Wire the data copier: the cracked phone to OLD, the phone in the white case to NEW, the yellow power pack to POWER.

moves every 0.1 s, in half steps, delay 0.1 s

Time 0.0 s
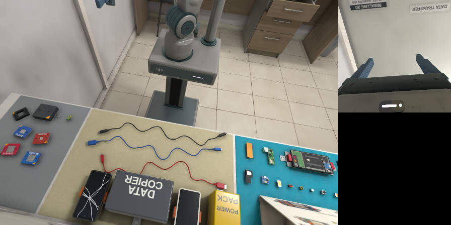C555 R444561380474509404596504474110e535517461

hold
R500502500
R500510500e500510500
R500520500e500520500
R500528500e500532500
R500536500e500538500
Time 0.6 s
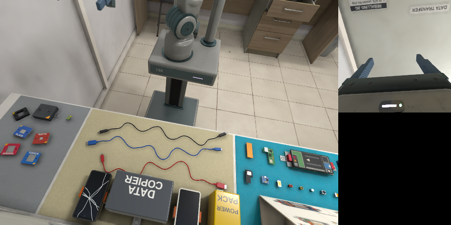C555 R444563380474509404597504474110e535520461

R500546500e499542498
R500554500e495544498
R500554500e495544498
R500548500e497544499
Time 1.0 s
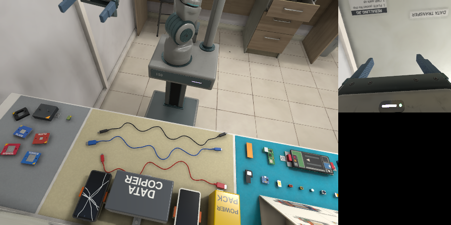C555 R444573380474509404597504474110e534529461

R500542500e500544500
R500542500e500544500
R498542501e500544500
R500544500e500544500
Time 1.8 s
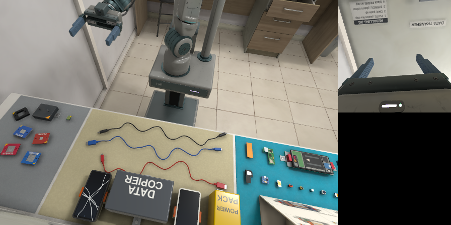C555 R444591380474508404596505474110e534547461

R500542500e501544502
R500544500e500544500
R500542500e502544499
R500544500e500544500
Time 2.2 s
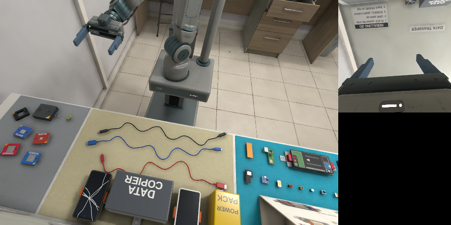C555 R444600380474508404597504474110e534556461

R500544500e500544500
R500544500e500544500
R500542500e500544500
R500542500e500544500
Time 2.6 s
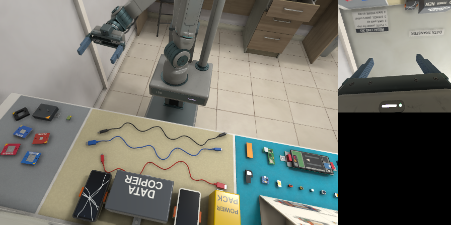C555 R444609380474509404597504474110e534565461

R500542500e500544500
R500544500e500544500
R500544500e500544500
R500542500e500544500
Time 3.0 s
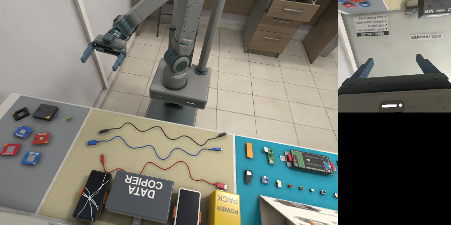C555 R444618380474508404597505474110e534574461

R500536500e504544503
R500528500e506542503
R500518500e504530503
hold
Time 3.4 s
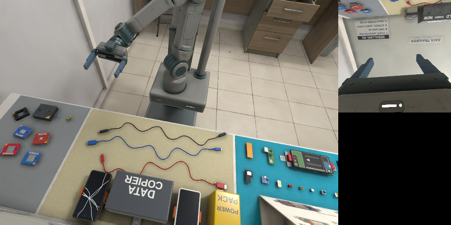C555 R444625380474508404596504474110e535582461

R500504500
hold
hold
hold
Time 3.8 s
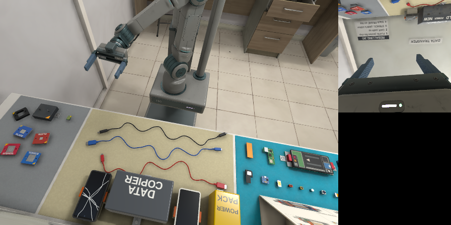C555 R444626380474509404596504474110e535582461

hold
B508500500
B523500500
R498502496 B540500501
B550500501
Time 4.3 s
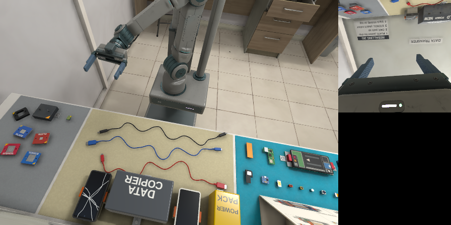C555 R443625375474508404596504474110e533582454

B551500501
B544500501
B531500501
hold
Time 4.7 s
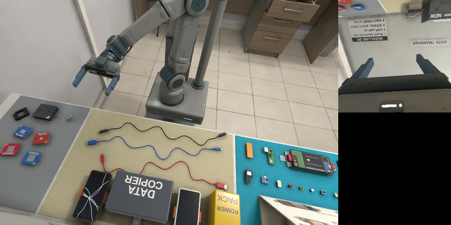C555 R438626355474509404597504474110e529582436

hold
hold
hold
hold
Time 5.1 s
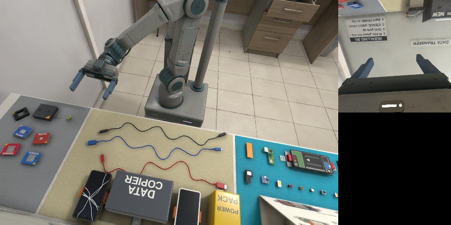C555 R438626354474509404597505474110e529582436

hold
R502508490512498501460
R503516480521496500460
R505522472530494500460
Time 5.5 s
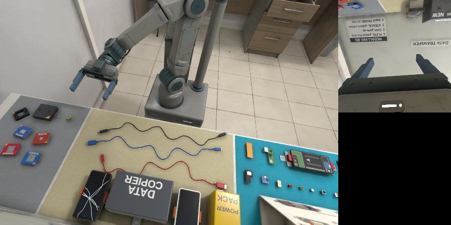C555 R438627353475513404597506476080e529582435

R506526469536492499460
R508528468538492500467
R508528468538492500500
R509526470538492500500
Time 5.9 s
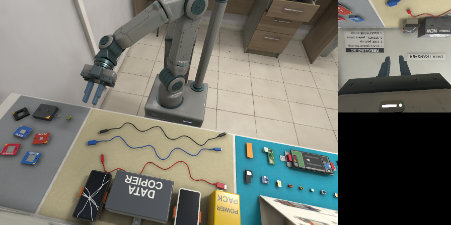C555 R440632346480536409598511483022e528581434

R507526471538492500500
R505526472537492501500
R505526472537492501500
R505526472538492500500
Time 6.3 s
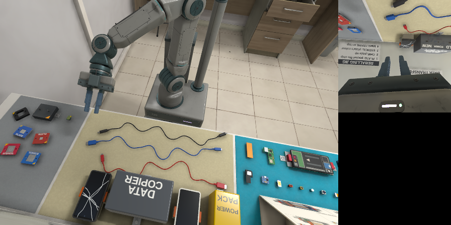C555 R441637340485559421599514492022e523581430

R507526471538492500500
R506526474538492500500
R507524476538492502500
R506524474538492502500
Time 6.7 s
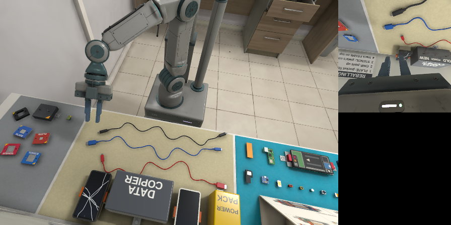C555 R442642335489578439599515501022e516580425

R506524474538492500500
R505524475538492500500
R506522477538492500500
R507522476537492501500
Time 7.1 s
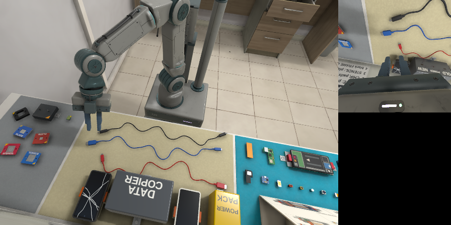C555 R443647330491592461598514511022e506581417

R505520475537492501500
R505520475537492501500
R506520477538492500500
R506520477538492500500
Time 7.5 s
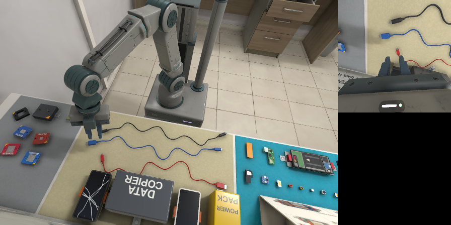C555 R444651325493599486598510519022e495585405

R505518475538492500500
R505518475537492501500
R506518477537492501500
R504514482530494500500
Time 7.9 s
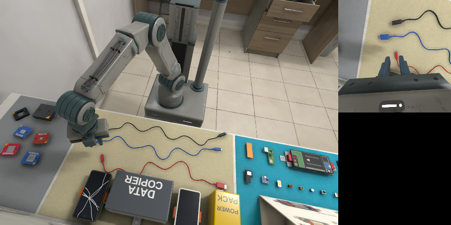C555 R445655320493599512596504526022e487592390

R501510486522496499500
R501504493512498501500
hold
hold
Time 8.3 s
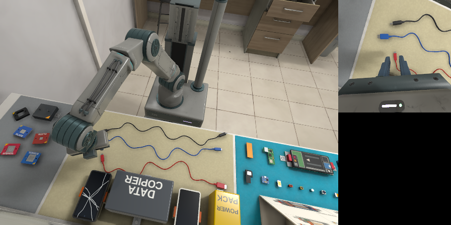C555 R446657317492596525596500529022e485596383

hold
R501518497
R502538495
R502554492e487510493
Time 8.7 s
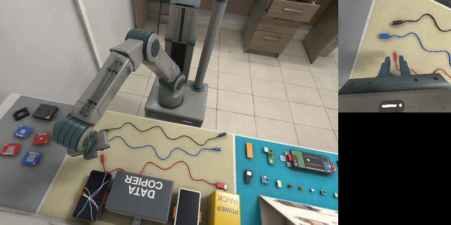C555 R446659317492596525596500529022e485596383

R501556493e486510491
R500558496500502500500e489508492
R503556496
R502544499
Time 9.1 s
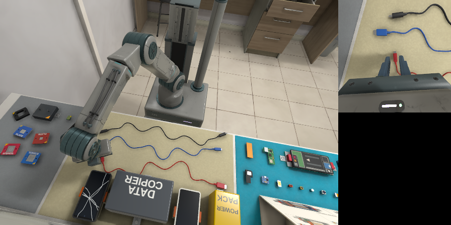C555 R446671315492596526596500528022e483598381

R500526500
R500510500
hold
hold
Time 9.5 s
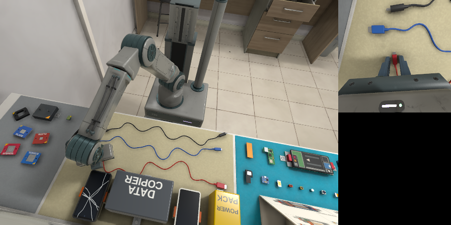C555 R446676315492596526596500528022e483599381

R500500500499500498478
hold
R500500500500500500500
hold
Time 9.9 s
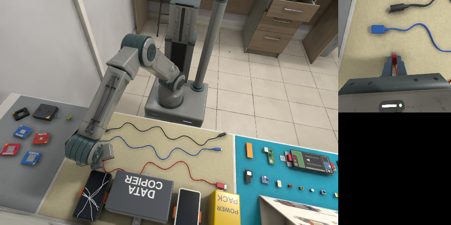C555 R446676315493596525596500528011e482599381

hold
hold
R500490500500492500500
R499480498500482500500
R498470501500470500500
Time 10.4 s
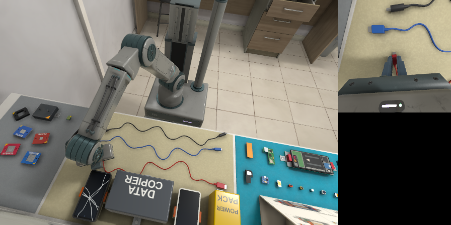C555 R446674315492596525595500532011e483598381

R498470501500464500500
R500472500500462500500
R500478500500460500500
R500482500500460500500
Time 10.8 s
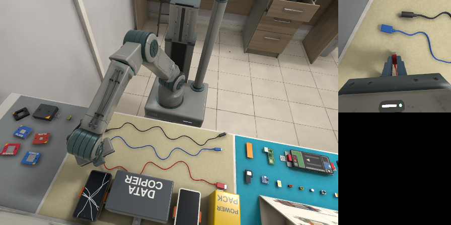C555 R446669315486596522584500554011e485596384

R501484502500460500500
R503486501500462500500
R503488501500462500500
R502490499500460500500e502490521
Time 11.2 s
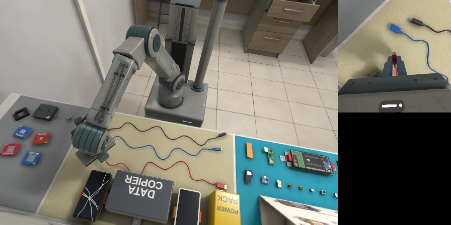C555 R447666315480596518566500575011e487593388

R502490499500460500500e503490523
R503492501498460501500e505490522
R504494500500462500500
R504496500500462500500
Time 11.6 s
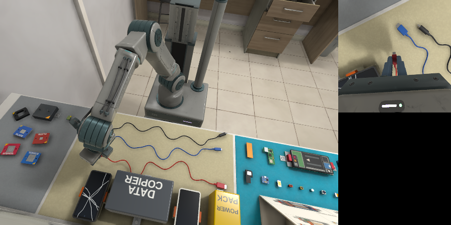C555 R447664315476596511542500591011e488591392

R504496498500460500500
R504496500500460500500
R504496500500460500500
R504500500500462500500
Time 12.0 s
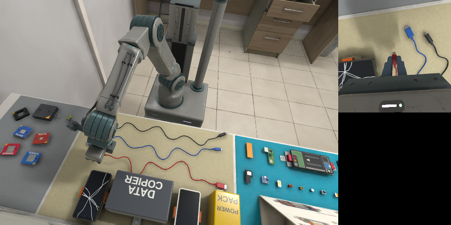C555 R448663315474596504515500599011e489589396

R504498500500462500500
R506498499498460501500
R504500500498460501500
R506500499500460500500
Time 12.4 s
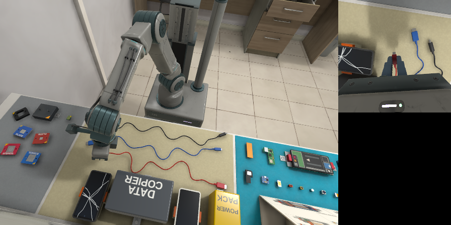C555 R449663315473596496487500599011e491588400

R506500499500462500500
R505500497500462500500
R506500499500462500500e495496516
R508502498500460500500
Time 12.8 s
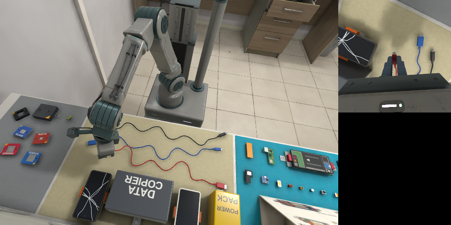C555 R450663315475596489461500592011e492587403

R505502497500460500500
R507502496500460500500
R507502496500460500500
R506502499500462500500
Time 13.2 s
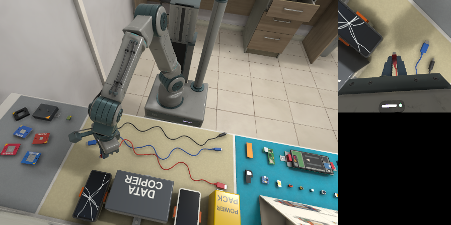C555 R451663314479596483437500577011e491586406

R505502497500462500500
R505504497500460500500
R506506494500460500500
R506506494500460500500
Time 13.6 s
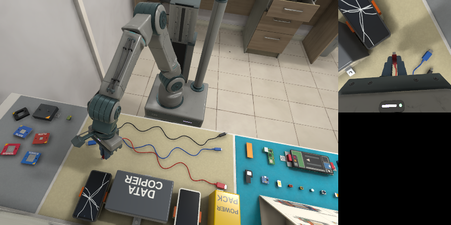C555 R452664313485596478418500557011e490586407

R505506493500462500500
R504506491500462500500
R505506488500462500500e469510501
R503506485500468500500e467512497
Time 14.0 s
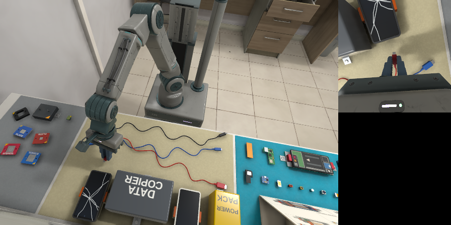C555 R454665312491596475405500532011e486587408

R499506485499476498500e472512495
Re486506494
R500500496500496500500
hold
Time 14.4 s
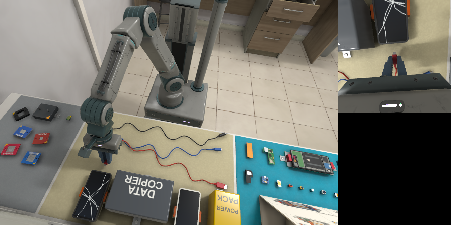C555 R453666309496596473402501519011e482589407

hold
hold
R498500496
R495502491498500501500
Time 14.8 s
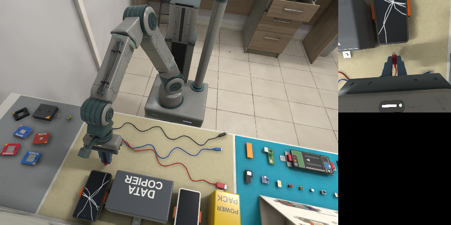C555 R454666309495596474402500518011e482589407

R495502487
R498500488
R498500488
R498500488
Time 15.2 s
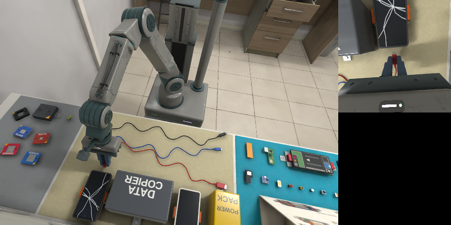C555 R453666306495596473402500518011e480590405

R498500488
R498498488
R498498488
R498498488
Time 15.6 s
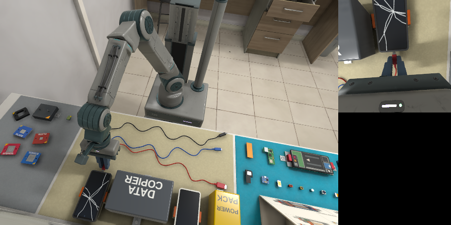C555 R452666304495596474402500518011e479591403

R498498483496500500500
R497498477492500502500
R496498471489500501500
R493498465488500502500
